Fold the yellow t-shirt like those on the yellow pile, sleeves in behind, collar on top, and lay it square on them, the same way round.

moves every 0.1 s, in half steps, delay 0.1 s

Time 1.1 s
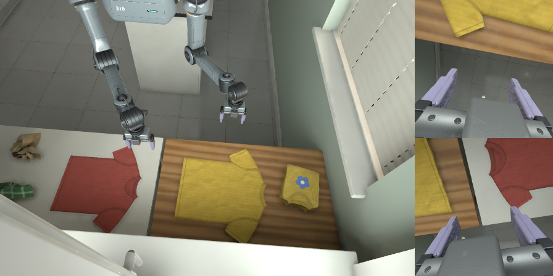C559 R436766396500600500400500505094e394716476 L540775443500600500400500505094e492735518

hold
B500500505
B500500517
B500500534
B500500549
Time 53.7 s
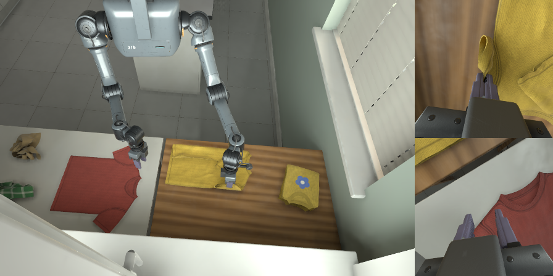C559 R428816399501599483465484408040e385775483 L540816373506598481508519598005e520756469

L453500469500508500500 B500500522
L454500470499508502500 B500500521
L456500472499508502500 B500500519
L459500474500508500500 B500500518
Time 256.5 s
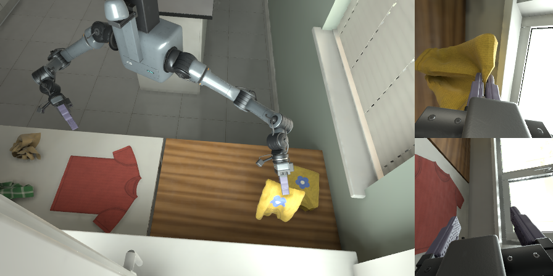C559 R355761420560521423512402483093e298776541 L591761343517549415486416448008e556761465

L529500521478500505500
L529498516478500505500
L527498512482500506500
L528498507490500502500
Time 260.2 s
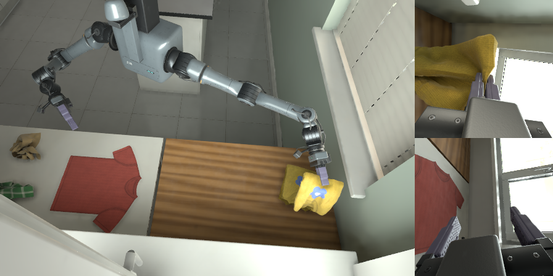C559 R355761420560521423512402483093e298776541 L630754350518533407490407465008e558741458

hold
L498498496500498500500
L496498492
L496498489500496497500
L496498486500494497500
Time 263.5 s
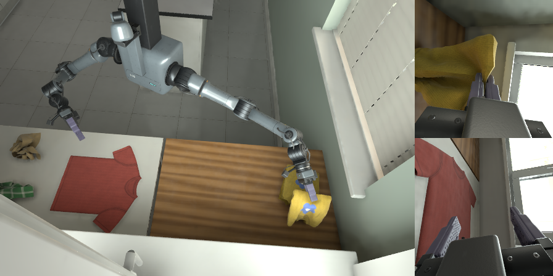C559 R355785420560521423512402483093e298800541 L626778342529533410490408462008e557771459

hold
hold
hold
hold
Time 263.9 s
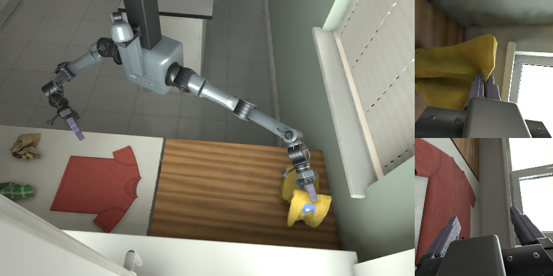C559 R355785420560521423512402483093e298800541 L626778342529533410489408462008e557771459

hold
hold
hold
hold
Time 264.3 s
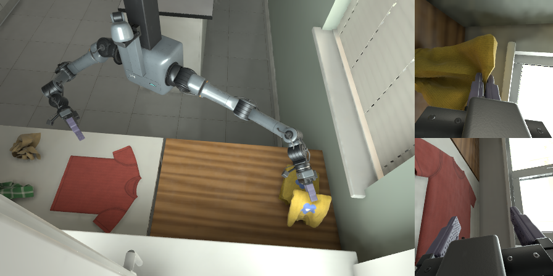C559 R354785420560521423512402483093e298800541 L626778342529533410489408462008e557771459

hold
hold
hold
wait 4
L500502503
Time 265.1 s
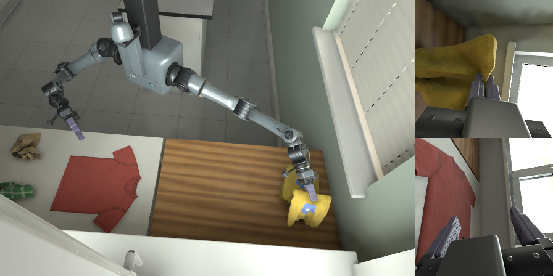C559 R354785420560521423512402483093e298800541 L626778342529533410489408462008e557771459

L503504505
L504506508502500501500
L503506513
L504508517500502500500
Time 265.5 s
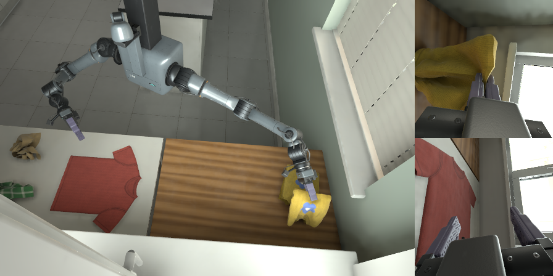C559 R354785420560521423512402483093e298800541 L627779343529534411490408462008e558772459

L508512519502502501500
L508512522503502500500
L508508522503502500500
L508508525502502501500
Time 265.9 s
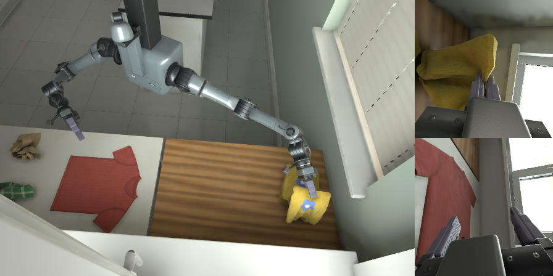C559 R354785420560521423512402483093e298800541 L628781348527535411489409460008e558774461

L508508525502502501500
L508508525503502500500
L508506525503502500500
L508506525502502501500
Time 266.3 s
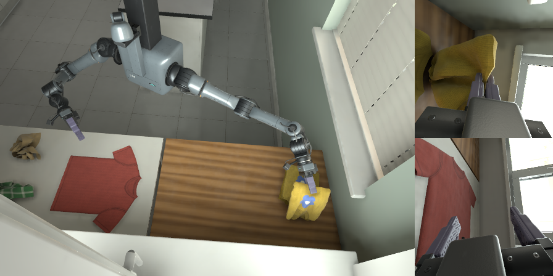C559 R354785420560521423512402483093e298800541 L630783353526537411489409459008e559775464

L510508526502502501500
L508512528503502500500
L510512526503502500500
L508512525502502501500
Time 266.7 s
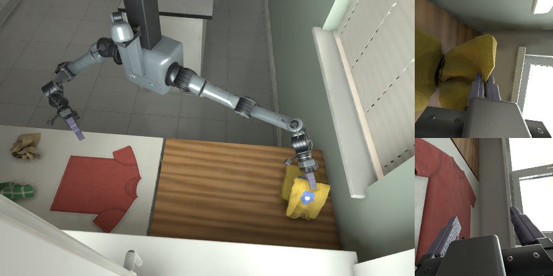C559 R355785420560521423512402483093e298800541 L632785359524539411488410457008e559776466

L508514525502502501500
L508518525502502501500
L508520525
L508520525502502501500
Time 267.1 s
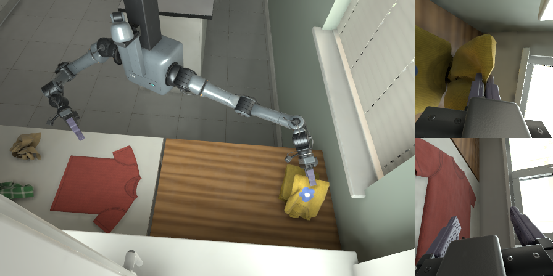C559 R355785420560521423512402483093e298800541 L633788364523540411488411457008e560777469

L508520525
L508520525500502500500
L508520525500502500500
R500500500 L507520524502502501500
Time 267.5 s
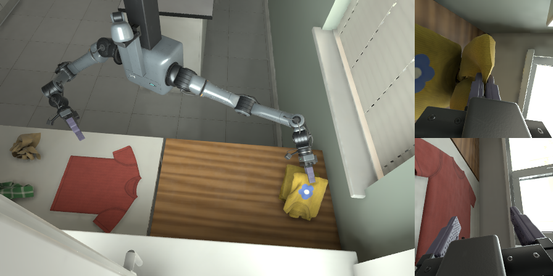C559 R355785420560521423512402483093e298800541 L635793370521541411488411456008e560779472

L507520524
L508520525
L507520524500502500500
L505516519
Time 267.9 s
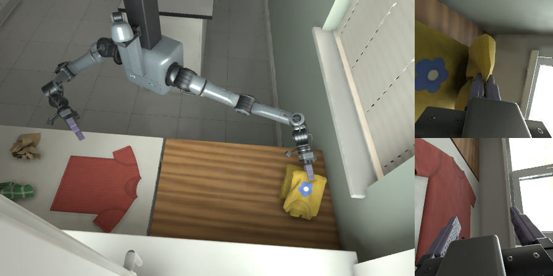C559 R355785420560521423512402483093e298800541 L637797375520541411488411456008e560781474

L506514515
L504510511
L502508507
L502504504
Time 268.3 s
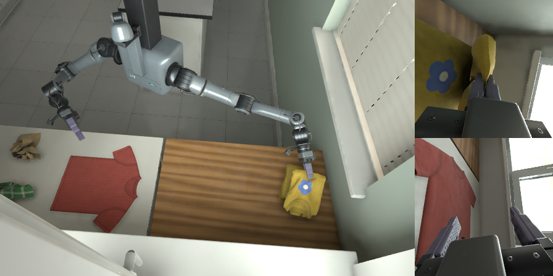C559 R355785420560521423512402483093e298800541 L638800378520541411488411456008e561782476

hold
hold
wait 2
L500502503499500502500
L502506507
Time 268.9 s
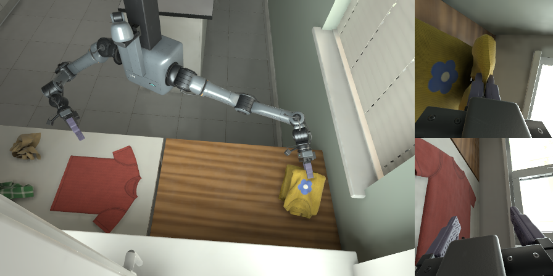C559 R355785420560521423512402483093e298800541 L638800379520541411488411456008e561782476

L504510514
L504512517500502500500
L506516518499502502500
L508516519
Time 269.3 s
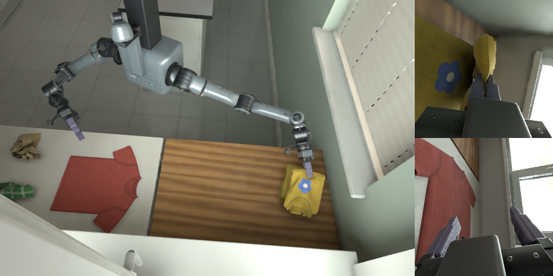C559 R354785420560521423512402483093e298800541 L638802381519541411488411456008e561782478

L506518521
L505518519499502502500
L505518519
L504514517
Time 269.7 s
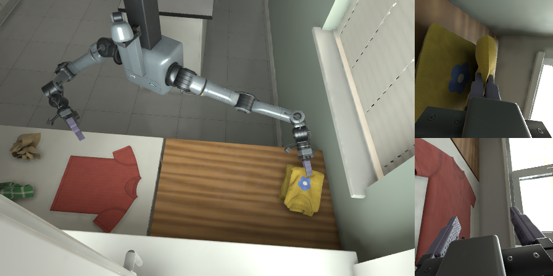C559 R354785420560521423512402483093e298800541 L640806385518540410489410457008e561782479

L504516517
L506516515499502502500
L506516515
L506514515497500500500
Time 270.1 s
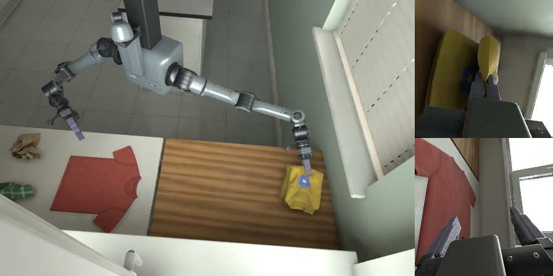C559 R354785420560521423512402483093e298800541 L641810389517540410489410458008e561781480

L504516517
L503516515499500502500
L503514513499502502500
L504512511
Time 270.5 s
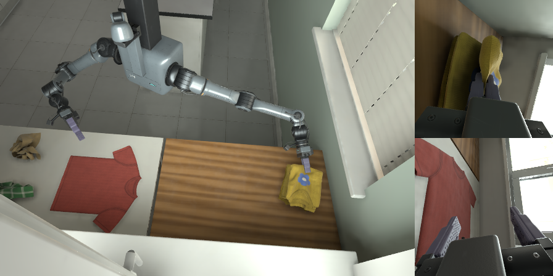C559 R354785420560521423512402483093e298800541 L642813392516539409489409459008e562781481

L504512511499500502500
L503514513499500502500
L501512508
L501506506
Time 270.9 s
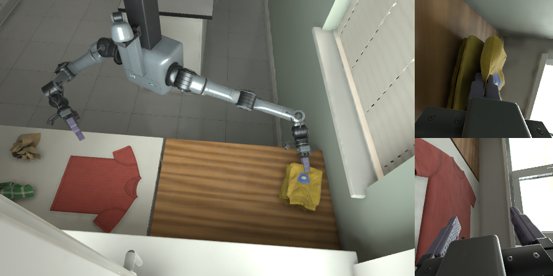C559 R355785420560521423512402483093e298800541 L643816395515538409490409460008e562779480

hold
L502502501
hold
hold
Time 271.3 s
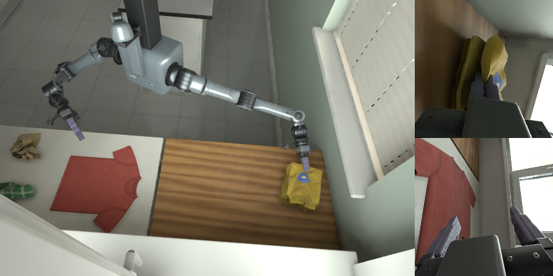C559 R355785420560521423512402483093e298800541 L643817395515538409490409460008e562778480

hold
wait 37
R505492497
R509482492
R513472487502500501500
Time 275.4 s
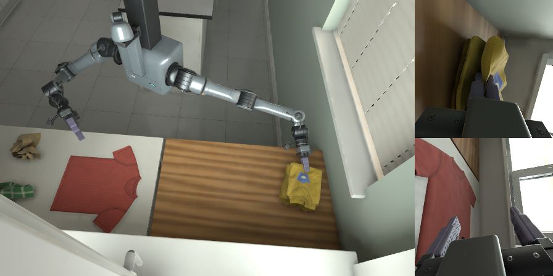C559 R355784420560521423512402483093e298800540 L643817395515538409490409460008e562778480

R517464486
R521454481502498501500
R525446479503498503500
R527440476
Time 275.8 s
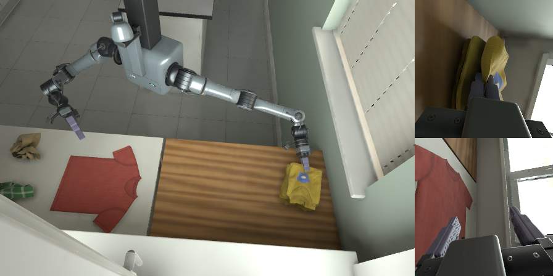C559 R359776416561522423513402483093e298797532 L643817395515538409490409460008e562778480

R532436474502498501500
R533434473503498503500
R530432473
R532434474503498503500 L499500502499502502500
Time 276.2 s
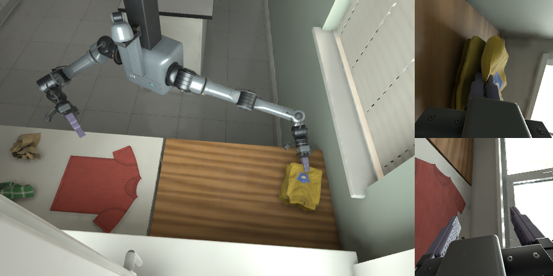C559 R365763411561524425515403481093e299790518 L643817395515538409490409460008e562778480

R532436474 L499500502e500494503
R533434473502500501500 L500500500500500500500e498510509
R532434474503500503500 Le499508504
R529434474503498503500
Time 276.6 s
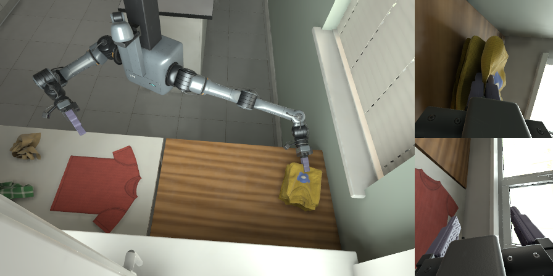C559 R372748405561526425516404479093e302779504 L643817395515538408490409461008e562777480

R530434473
R532434474502500501500
R532436474502500504500
R532436474502498504500
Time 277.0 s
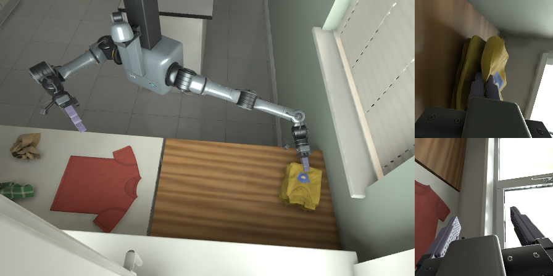C559 R379733399562529427518404478093e307765493 L643817395515537408490409461008e562777480

R530434473503498503500
R530434473
R532434474502500501500
R530438476502500501500
